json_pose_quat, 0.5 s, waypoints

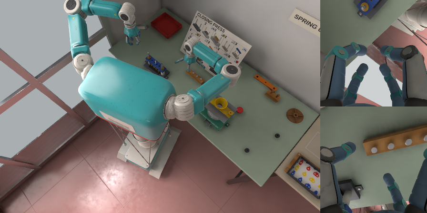R 459 -154 90, 0 0 -100, -98 -19 0, 62, tips 0 -43 123, 96 0 109, 0 33 123, -96 0 109. L 361 174 284, 0 -1 -100, -34 -94 1, 32, tips 0 23 123, 23 0 123, 0 -22 123, -23 0 123. Base. Camera -307 -391 1258, 33 22 -92, 44 -90 -6
{"right": {"position": [0.459, -0.154, 0.090], "rotation": [0.000, 0.773, -0.635, 0.002], "gripper": 0.062, "thumb": [0.000, -0.043, 0.123], "index": [0.096, 0.000, 0.109], "middle": [0.000, 0.033, 0.123], "ring": [-0.096, 0.000, 0.109]}, "left": {"position": [0.361, 0.174, 0.284], "rotation": [0.003, 0.985, -0.171, 0.002], "gripper": 0.032, "thumb": [0.000, 0.023, 0.123], "index": [0.023, 0.000, 0.123], "middle": [0.000, -0.022, 0.123], "ring": [-0.023, 0.000, 0.123]}, "base": [0.000, 0.000, 0.000]}

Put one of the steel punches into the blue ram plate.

{"right": {"position": [0.462, -0.154, 0.065], "rotation": [0.000, 0.770, -0.639, 0.002], "gripper": 0.028, "thumb": [0.000, -0.020, 0.123], "middle": [0.000, 0.020, 0.124]}, "left": {"position": [0.361, 0.174, 0.285], "rotation": [0.003, 0.985, -0.171, 0.000], "gripper": 0.031, "thumb": [0.000, 0.023, 0.124], "ring": [-0.022, 0.000, 0.123]}}
